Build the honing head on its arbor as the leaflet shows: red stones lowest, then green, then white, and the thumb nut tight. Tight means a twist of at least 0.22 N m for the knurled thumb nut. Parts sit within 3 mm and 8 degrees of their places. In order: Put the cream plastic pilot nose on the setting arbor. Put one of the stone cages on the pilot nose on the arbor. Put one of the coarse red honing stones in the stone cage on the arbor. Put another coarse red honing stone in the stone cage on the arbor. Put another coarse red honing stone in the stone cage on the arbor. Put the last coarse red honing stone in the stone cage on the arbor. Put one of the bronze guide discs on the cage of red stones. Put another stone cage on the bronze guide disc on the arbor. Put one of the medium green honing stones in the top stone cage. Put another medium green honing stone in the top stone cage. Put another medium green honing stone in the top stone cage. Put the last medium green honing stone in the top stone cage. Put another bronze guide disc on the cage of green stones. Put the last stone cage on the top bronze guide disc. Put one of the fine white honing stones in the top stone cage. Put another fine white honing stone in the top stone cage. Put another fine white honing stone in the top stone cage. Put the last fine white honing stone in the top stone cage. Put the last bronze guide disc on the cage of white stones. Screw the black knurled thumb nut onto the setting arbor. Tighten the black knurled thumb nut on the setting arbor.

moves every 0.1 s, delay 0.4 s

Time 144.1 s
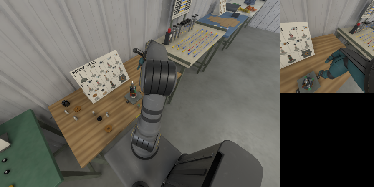C553 R499617394453588488516522596017t513519605i513560605m506537562e513549299

R505575467504473510500
R504576467503473511500
R504576468502473510500
R501571470501476509500
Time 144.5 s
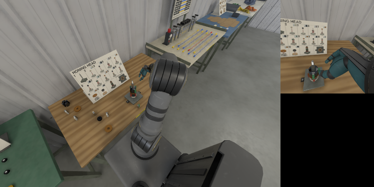C553 R502634382449583477477512596017t513519605i513560605m506537562e520551302

R498563472500480507500
R495546478500487505500
R494530485500493502500
R495515493500497500500
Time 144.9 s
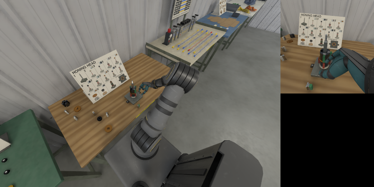C553 R503660370448577464446503584017t513519605i513560605m506537562e536563314

R497506497
hold
hold
hold
